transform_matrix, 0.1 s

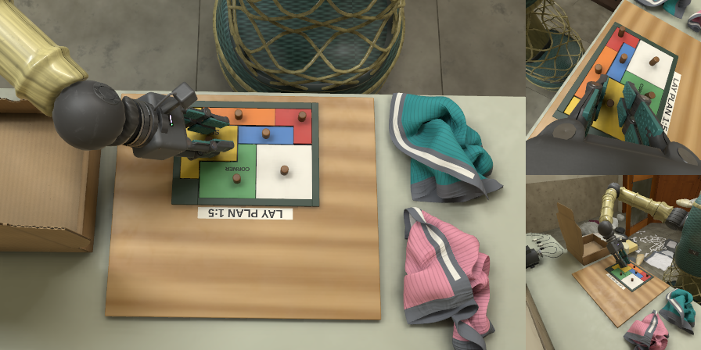R 565 -229 45, -12 60 -79, 98 18 -1, 28. Camera 834 -162 911, -23 1 -97, 1 100 1
matrix: -0.141 0.983 -0.119 0.565 0.776 0.184 0.603 -0.229 0.615 -0.007 -0.789 0.045; gripper: 0.028

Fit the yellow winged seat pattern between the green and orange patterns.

matrix: -0.134 0.984 -0.113 0.564 0.777 0.175 0.605 -0.230 0.615 -0.007 -0.788 0.050; gripper: 0.031
